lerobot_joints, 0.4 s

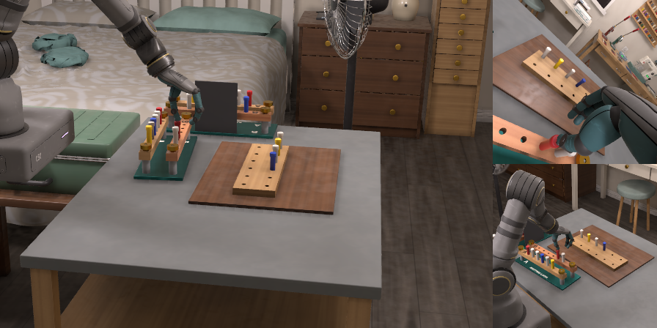R joints 18 24 54 124 -82 42 107, 444 167 120, 0 1 -100, 98 -20 0, 27, tips 14 20 104, 17 59 106, 3 60 105. Torso joints 515. Base. Camera 834 -1588 662, -13 93 -34, 99 15 2
{"j1.pos": 18.0, "j2.pos": 24.0, "j3.pos": 54.4, "j4.pos": 124.1, "j5.pos": -82.2, "j6.pos": 42.2, "j7.pos": 107.0, "grip.pos": 33, "thumb_x.pos": 13.5, "thumb_y.pos": 20.2, "thumb_z.pos": 104.2, "index_x.pos": 17.3, "index_y.pos": 59.3, "index_z.pos": 105.6, "middle_x.pos": 3.1, "middle_y.pos": 59.5, "middle_z.pos": 105.3, "t1.pos": 514.7, "forward.pos": 0.0, "left.pos": 0.0, "turn_left.pos": 0.0}

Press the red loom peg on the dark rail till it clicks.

{"j1.pos": 16.8, "j2.pos": 27.1, "j3.pos": 53.2, "j4.pos": 124.6, "j5.pos": -87.1, "j6.pos": 43.2, "j7.pos": 111.0, "grip.pos": 35, "thumb_x.pos": 12.3, "thumb_y.pos": 19.0, "thumb_z.pos": 104.3, "index_x.pos": 17.3, "index_y.pos": 59.2, "index_z.pos": 105.6, "middle_x.pos": 3.2, "middle_y.pos": 59.7, "middle_z.pos": 105.4, "t1.pos": 514.5, "forward.pos": -0.1, "left.pos": 0.0, "turn_left.pos": 0.0}
